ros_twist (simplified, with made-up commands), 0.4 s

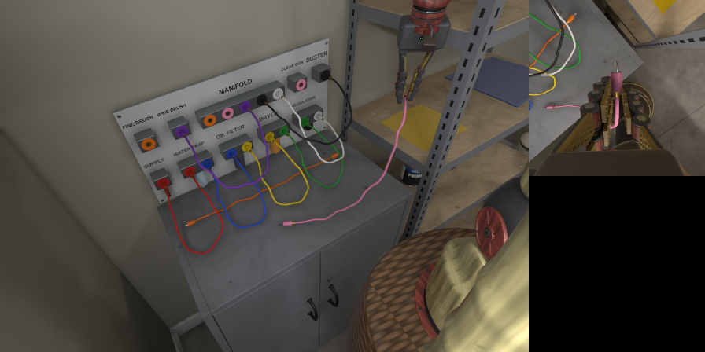R 502 -234 363, 9 -2 -100, -52 -85 -3, 12. Base. Camera -45 309 781, 71 -19 -68, -36 -93 -11

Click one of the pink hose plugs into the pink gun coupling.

twist: {linear: {x: 0.131, y: 0.077, z: 0.007}, angular: {x: -0.02, y: 0.03, z: 0.57}}
gripper: {position: 0.000}
cmd_vel: {linear: {x: 0.000, y: 0.000}, angular: {z: 0.000}}
